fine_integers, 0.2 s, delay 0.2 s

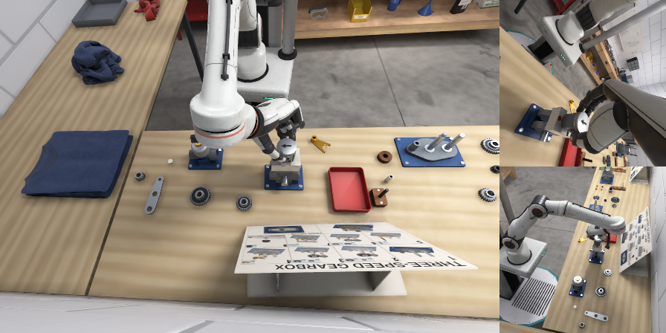R 561 210 192, 5 45 -89, -100 9 -1, 45, tips 22 31 177, 34 96 178, 9 99 178, -14 61 80, -31 60 73. Camera 921 226 721, -46 -16 -87, -19 98 -8
56101,20982,19171,-18646,20371,4330,4510,2196,3132,17689,3398,9599,17790,863,9945,17818,-1404,6130,7954,-3123,5954,7255

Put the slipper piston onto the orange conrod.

56121,20956,18985,-18651,20375,4317,4863,2141,3016,17685,3379,9852,17816,859,10193,17804,-1422,6168,7920,-3072,5949,7259
